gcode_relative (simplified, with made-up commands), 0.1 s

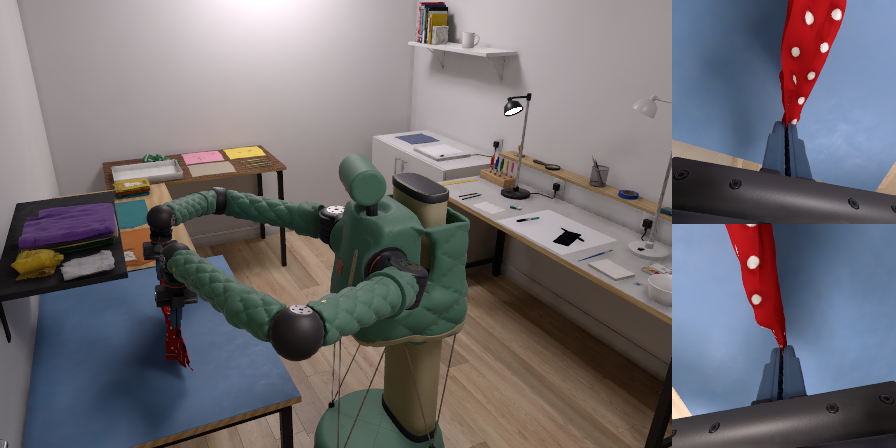R 726 -249 189, 13 0 -99, 99 0 13, 2. L 726 60 188, 12 0 -99, -99 0 -12, 2. Base. Camera 838 1439 1065, -38 -84 -40, -91 41 0

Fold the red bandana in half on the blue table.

T1 G91 G1 X9.1 Y-0.4 Z-0.9 A-0.2 B-1.9 C0.0 S0.0
T2 G91 G1 X8.7 Y0.0 Z-0.9 A-0.2 B-1.9 C0.0 S0.3
